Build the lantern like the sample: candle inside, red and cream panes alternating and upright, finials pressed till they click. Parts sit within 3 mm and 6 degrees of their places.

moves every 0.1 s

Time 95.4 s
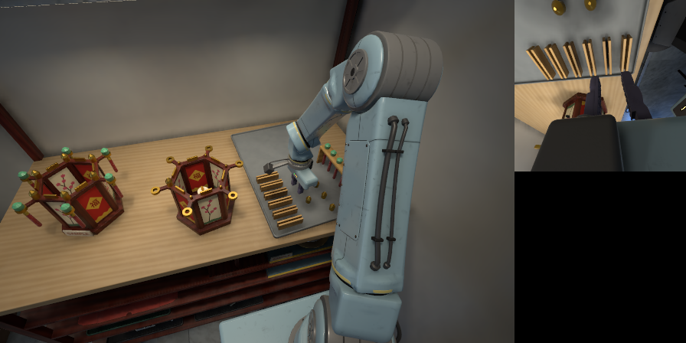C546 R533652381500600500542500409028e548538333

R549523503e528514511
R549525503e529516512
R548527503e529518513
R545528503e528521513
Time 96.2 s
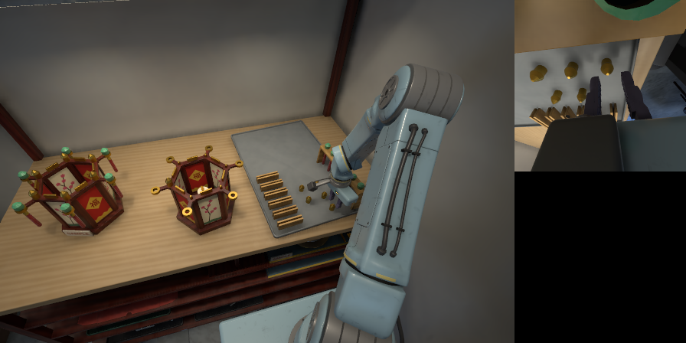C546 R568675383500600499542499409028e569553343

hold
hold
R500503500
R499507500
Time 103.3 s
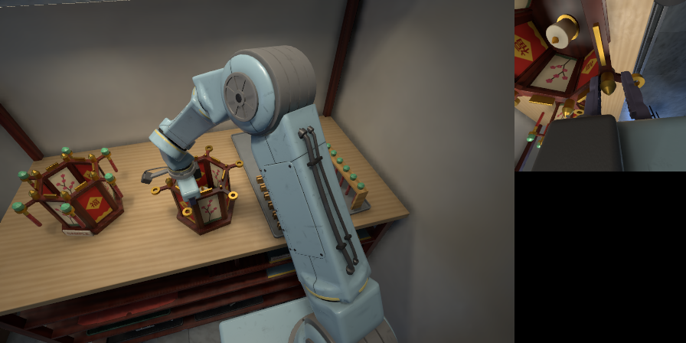C546 R455640362501600500542500409028e506538325

R501475501
R506465502
R520469506
R534480511e525488494
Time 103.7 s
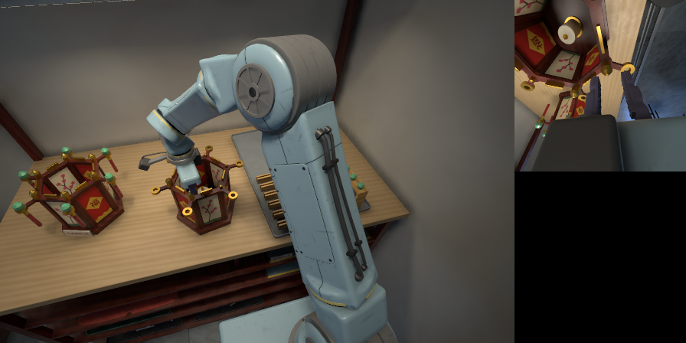C546 R458628364501600500542500409028e511533320

R545494515e527491498
R549505516e524495501
R550512516e522498503
R550516516e521500506
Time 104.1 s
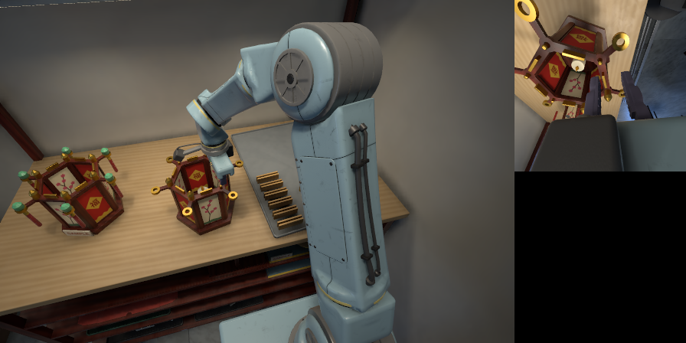C546 R479628370500600500542500409028e522531320

R549519516
R548521515
R547522515
R546523515
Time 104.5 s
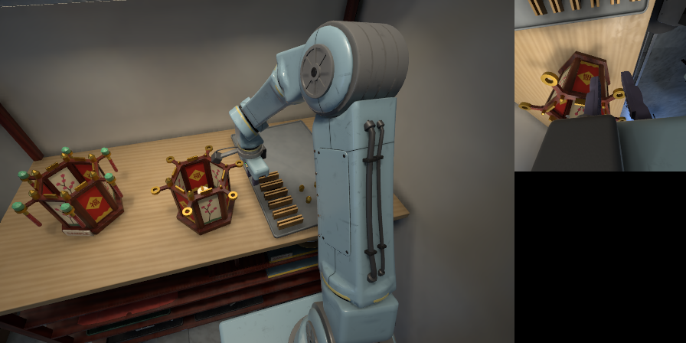C546 R500637377500600500542500409028e530532325

R546525515
R545526514
R545527514e523513520
R545528514e525516521
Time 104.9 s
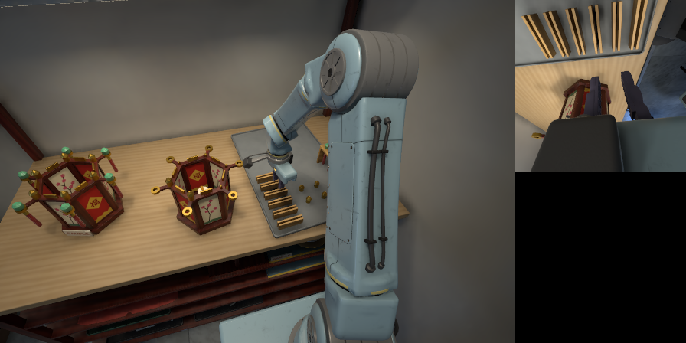C546 R520649383500600499542499409028e540537333

R544529514
R543531513
R541533513
R538535512
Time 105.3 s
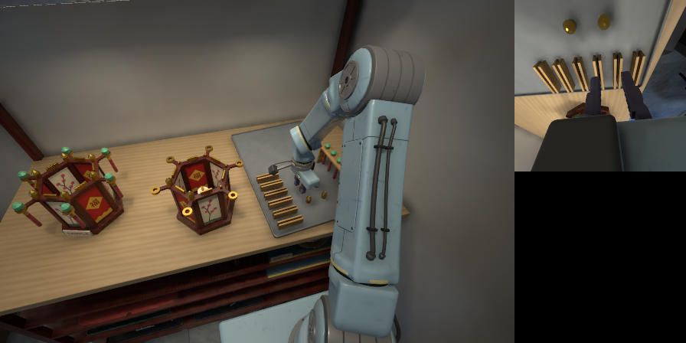C546 R537660388500600499542499409028e550546342

R530535509
R520530506
R510518503
hold
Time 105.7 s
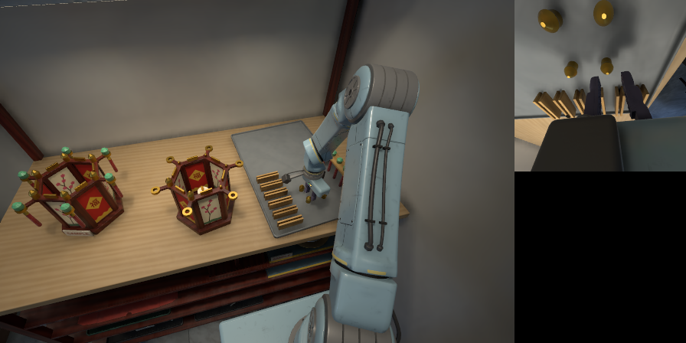C546 R549675392500600499542499409028e555555349

R500500500
hold
hold
hold
R500503500
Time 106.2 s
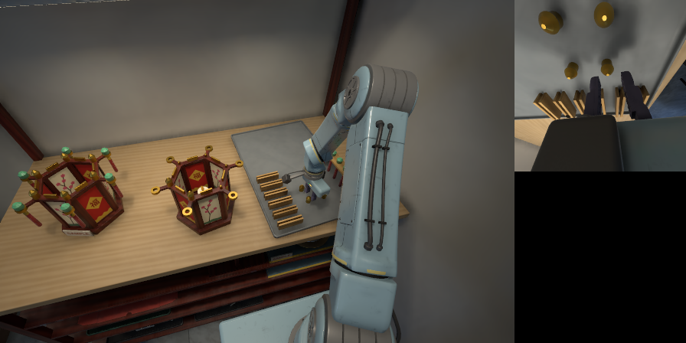C546 R549675392500600500542500409028e555555350

R500508500
R500515500
R499520500500500500495
R500516499
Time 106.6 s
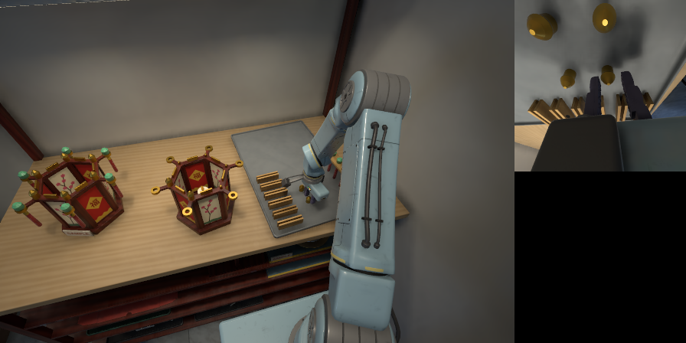C546 R549681392500600499542499409027e554559353

R501508499
hold
R500501499
R500500500500500500477
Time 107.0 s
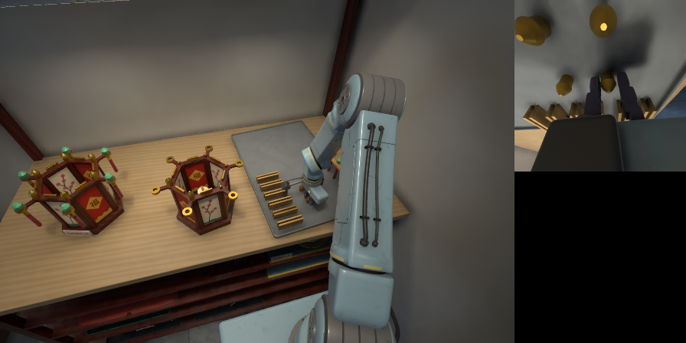C546 R549683392500600500542499409023e554560354

R500500500
hold
hold
hold
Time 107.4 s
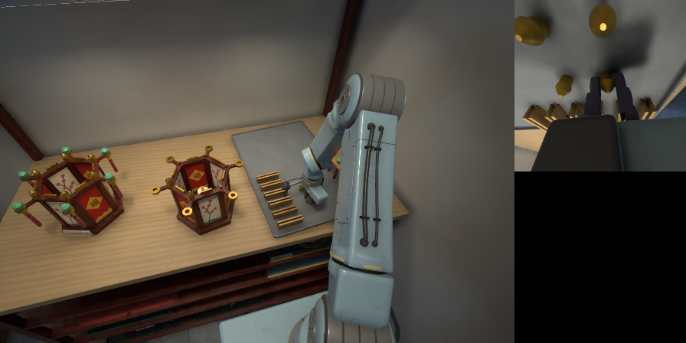C546 R549683392500600500542499409019e554560354

hold
R499486500e504491493
R497472500
R487462500
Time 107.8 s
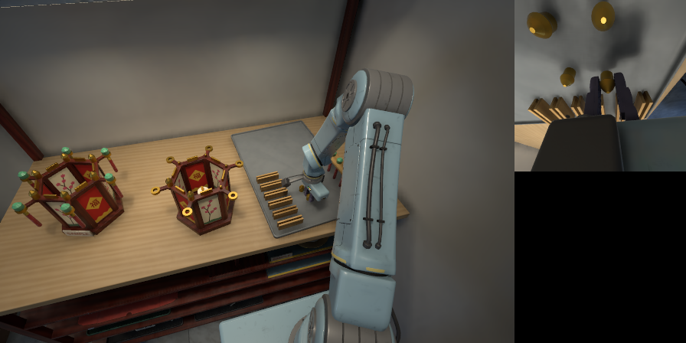C546 R548677392500600500542500409019e555556351

R474460501
R466462502
R462464502
R460468502
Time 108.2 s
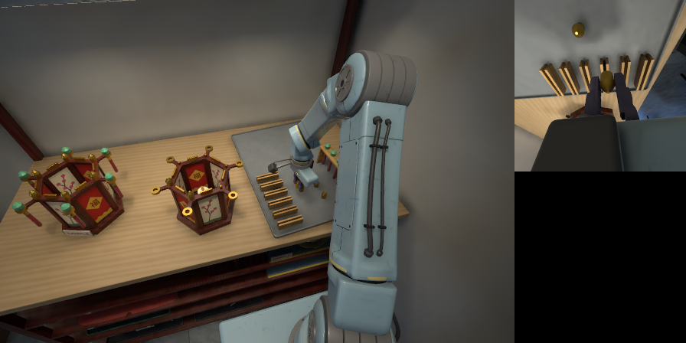C546 R535660392500600500542499409019e547546343

R458469502
R457471502e481490489
R455472502e481492491
R456474502e480494492
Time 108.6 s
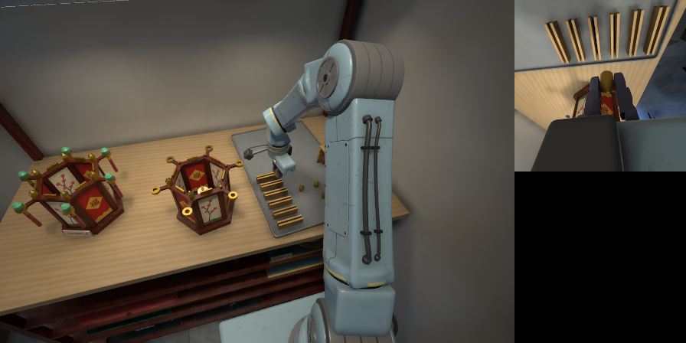C546 R516647393501600500542499409019e537541338

R455474503
R454476503
R454477503
R454478502
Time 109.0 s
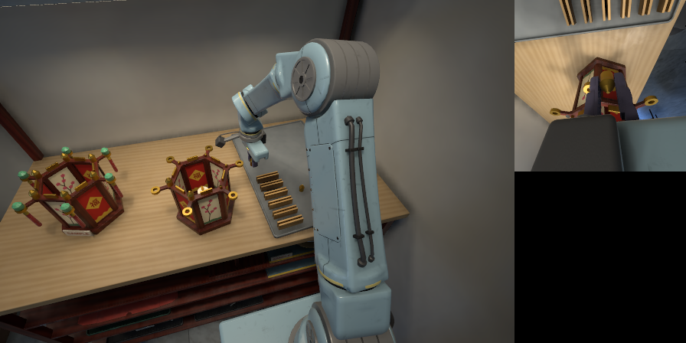C546 R498637394501600500542499409019e527540335

R453480502
R452482502
R451483502
R451485502e476511505
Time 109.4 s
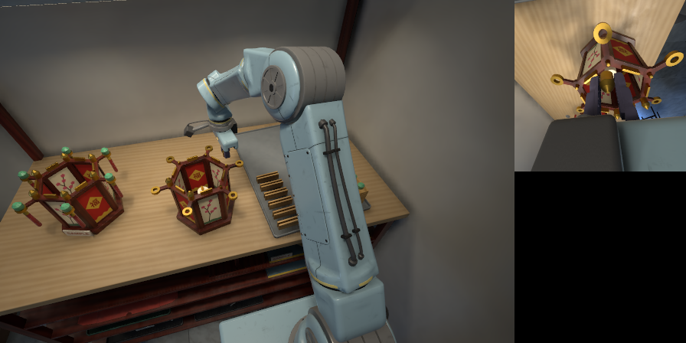C546 R475627396501600500542499409019e516542335

R450487503e475514507
R449492503e471518508
R449497502
R451507502
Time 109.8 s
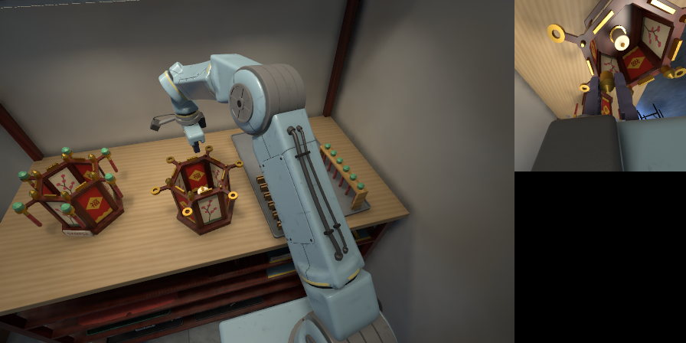C546 R455624397501600499542499409019e503551339

R457518503
R471527502
R485529501
R495518500
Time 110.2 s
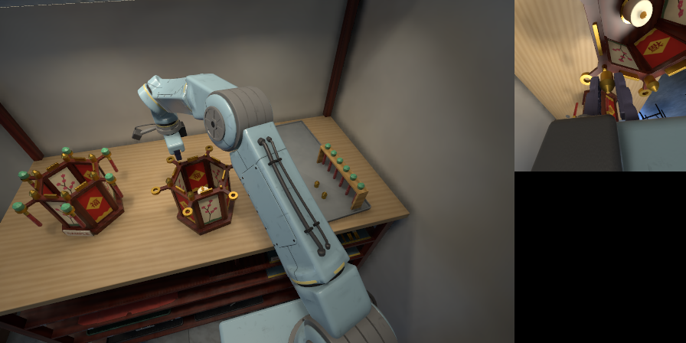C546 R439634398501600500542499409019e493561342

hold
hold
hold
hold
hold
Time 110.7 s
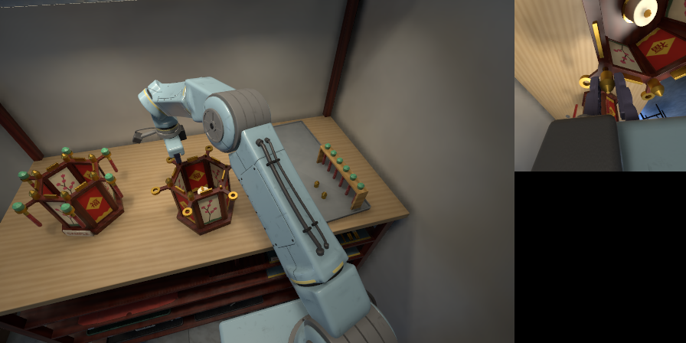C546 R438636398501600500542500409019e493562342

R500502501
R499504501
R499507501
R500509500
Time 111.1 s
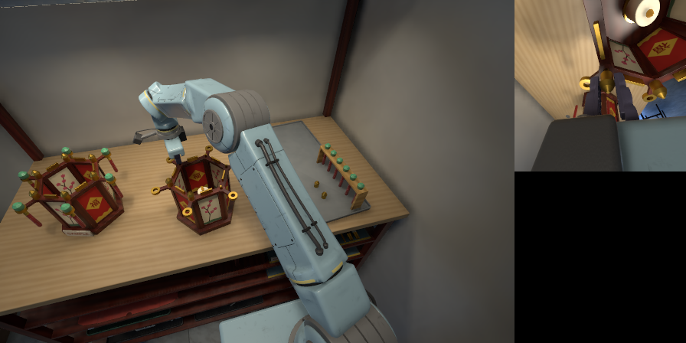C546 R438637398501600500542500409019e492563343

R500514500
R500517500
R500515500
R500516500
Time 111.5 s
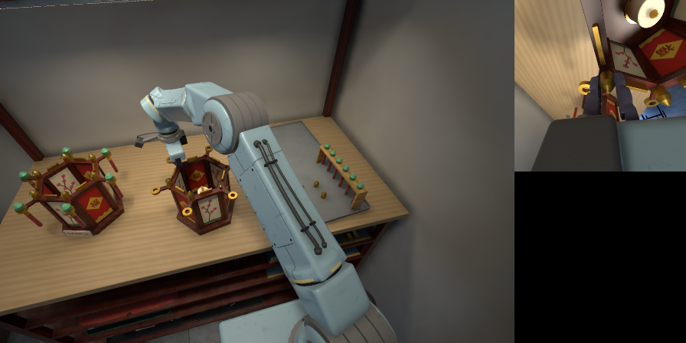C546 R437640398500600500542500409019e492564344

R501517500
hold
hold
hold
R500507500
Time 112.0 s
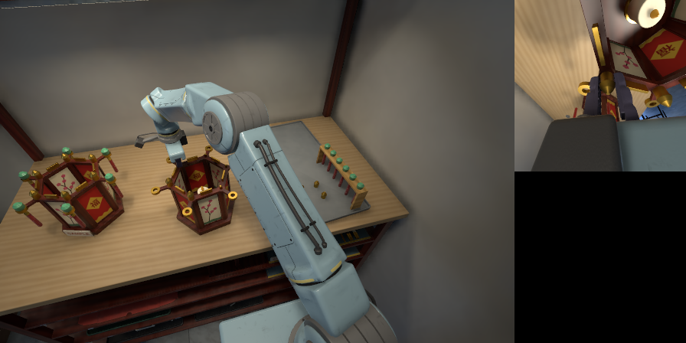C546 R437640398500600500542500409019e492564344

R501500500
R501498500
hold
hold
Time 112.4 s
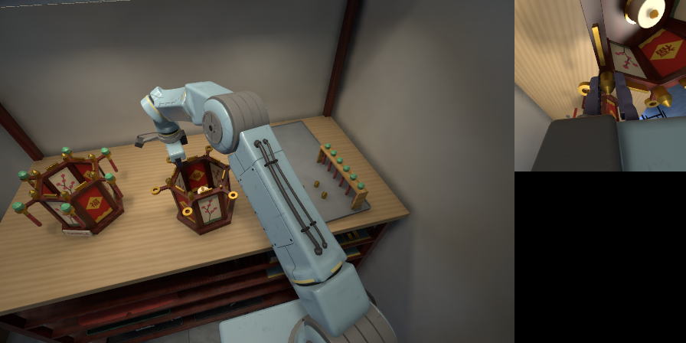C546 R438640398500600500542500409019e492563343

R500498500500500500510
R500498500500500500509
hold
hold
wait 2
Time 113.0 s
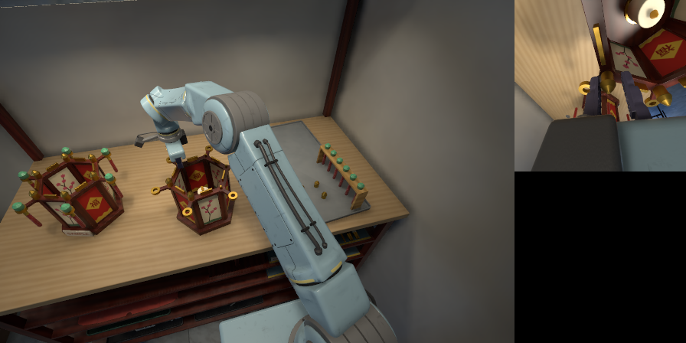C546 R438640398500600500542500409028e492563343

R500496500
R500490501
R500478501
R503470501e506491496
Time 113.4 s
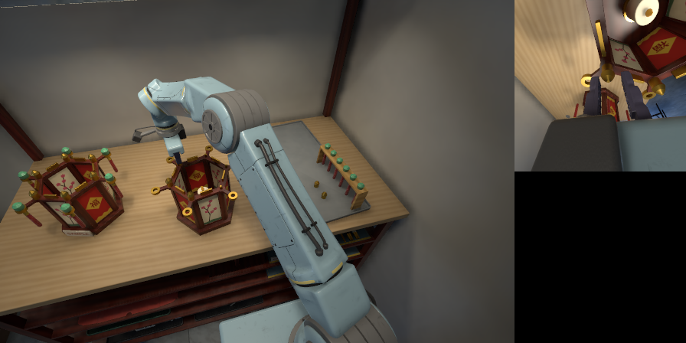C546 R438633398500600500542500409028e492562342

R516474500e515484496
R532485500e524478495
R544495500e530476495
R551503500e534477496
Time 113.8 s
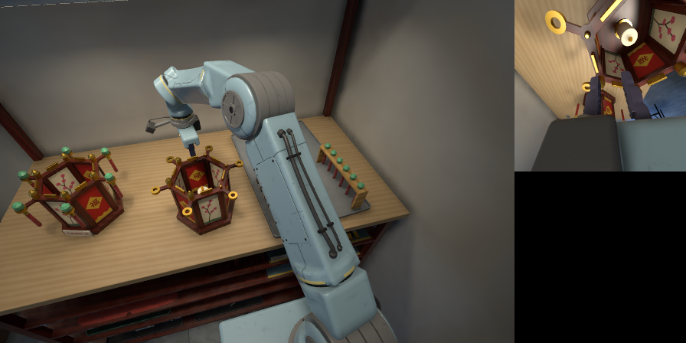C546 R453627398500600500542500409028e502553340

R554508500
R555510500
R554512500
R554513500
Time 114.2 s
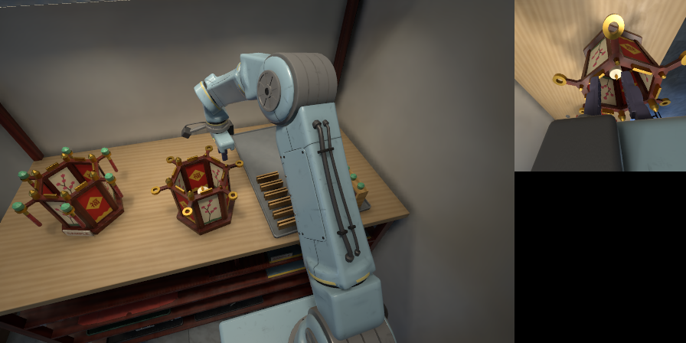C546 R477632398500600500542500409028e516545338

R553514500
R552515500
R553517500e529496502
R553517500e529498503
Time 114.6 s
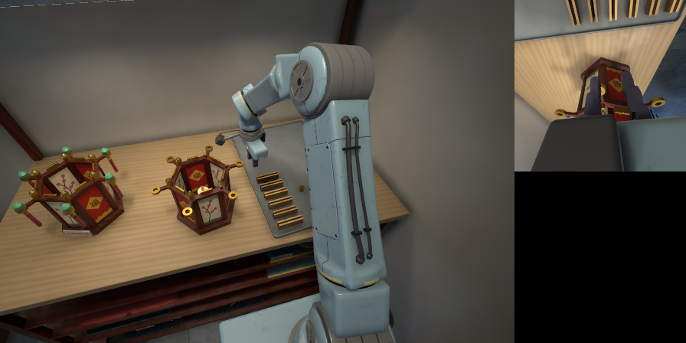C546 R501639398500600500542500409028e529542338

R552518500e527500502
R551518500e526502503
R551519500
R552521500
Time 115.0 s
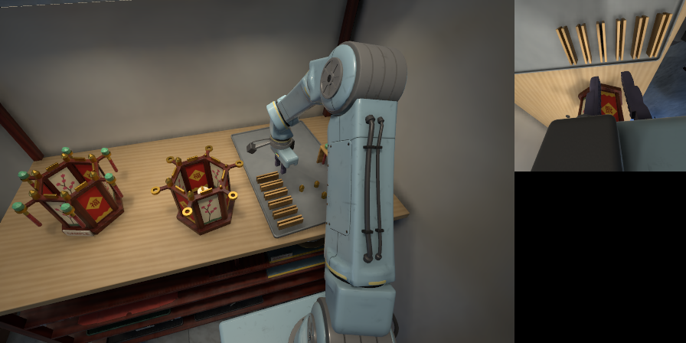C546 R520646398500600500542500409028e540543339

R552522500
R551523500
R549524500
R548526499
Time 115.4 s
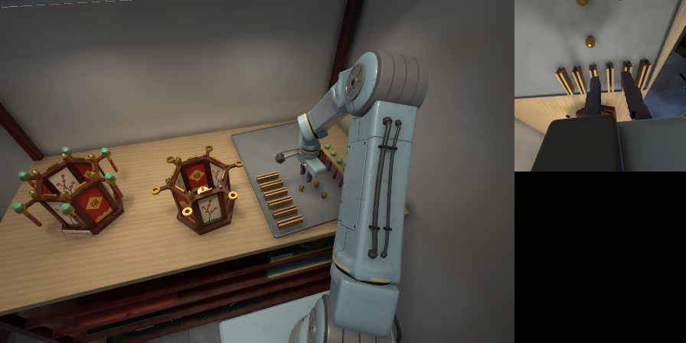C546 R545658397500600500542500409028e552547343

R548529500e531517510
R544531500e530520511
R534533500e522522512
R522530500e514520512
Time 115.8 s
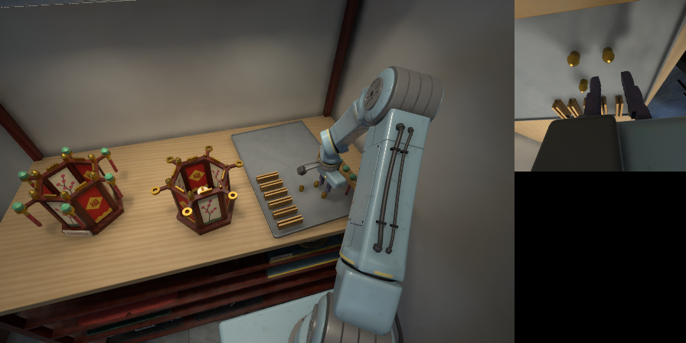C546 R562672397500600499542500409028e564555347

R510518500e507512507
R504506499
hold
hold
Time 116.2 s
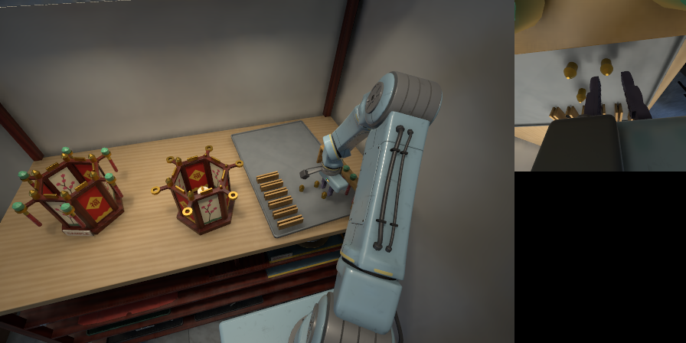C546 R564675397500600500542500409028e566558349

R500503501
R500507501
R500515500
R500520499500500500495
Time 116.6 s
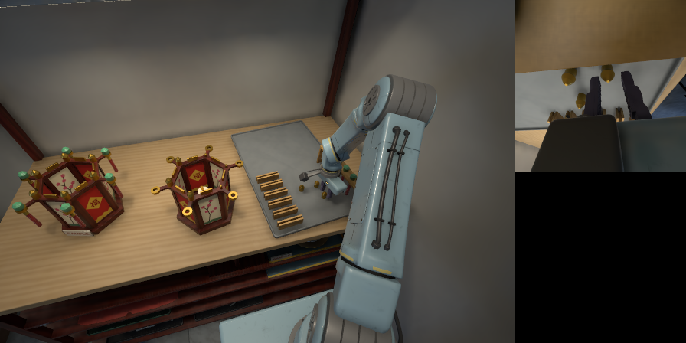C546 R564679397500600500542500409028e566561351

R500516499
R500508499
R500503499
hold
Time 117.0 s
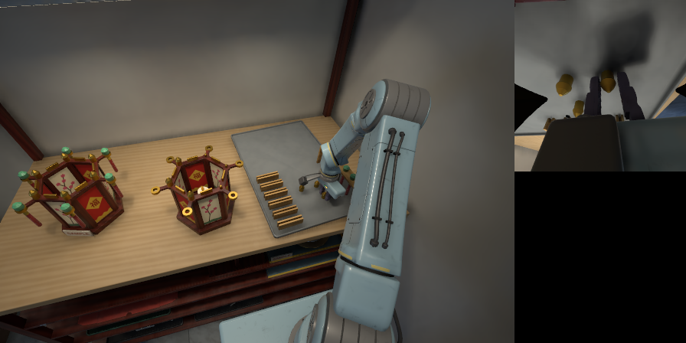C546 R564683397500600500542500409023e566564353

hold
R500500500500500500477
hold
hold
hold
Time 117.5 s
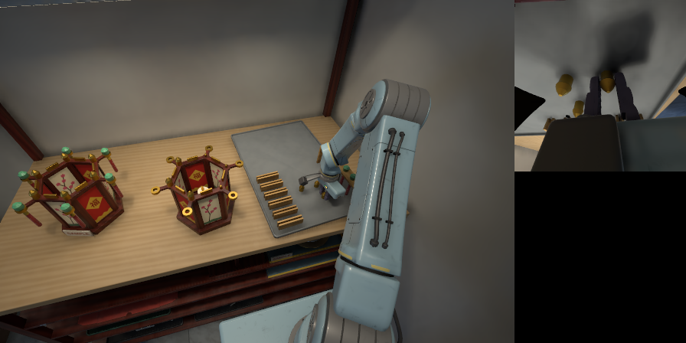C546 R564683397500600500542500409019e566564353

hold
hold
hold
hold
R499486499
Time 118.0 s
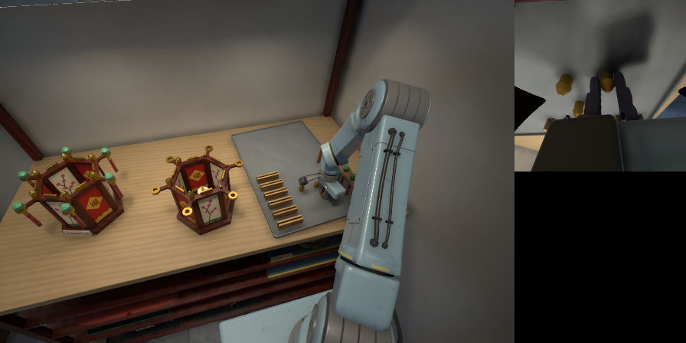C546 R564683397500600500542500409019e566564353

R496471499
R483463495
R469462492
R460464489
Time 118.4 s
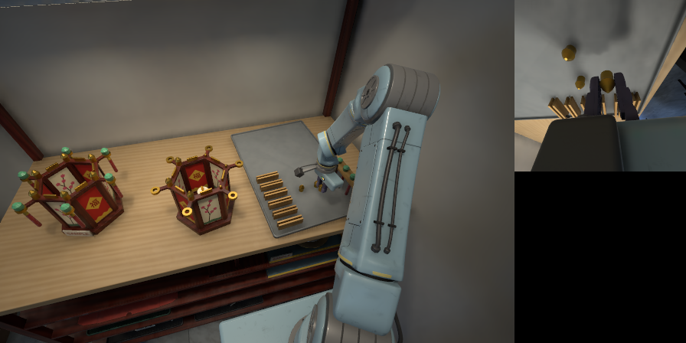C546 R557668395500600500542500409019e561552346

R458467488e476475482
R455470488e476477482
R454472487e474479483
R452473486e474481482
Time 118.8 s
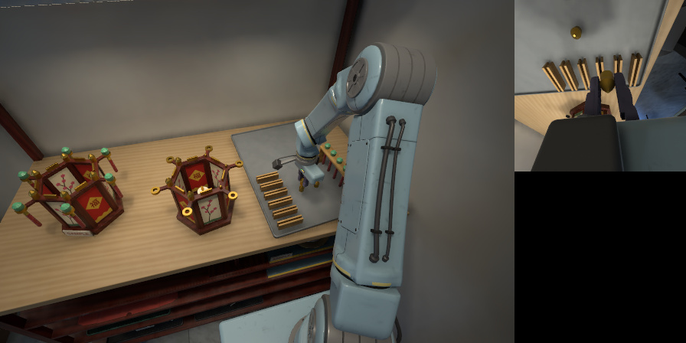C546 R537655389500600500542500409019e549542338

R453475486
R451475486
R451476487
R450478486
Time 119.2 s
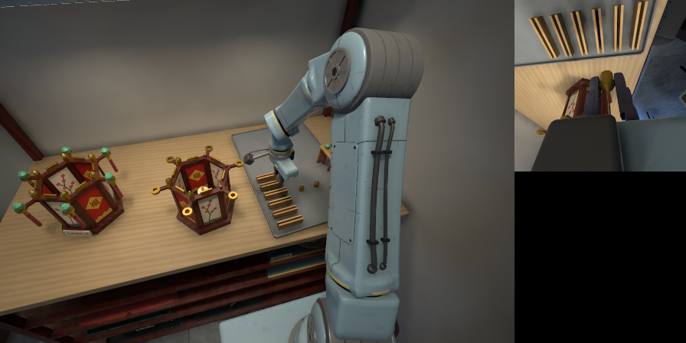C546 R516643383500600500542500409019e538535330

R451480486
R450481486
R449482486e481496491
R448486485
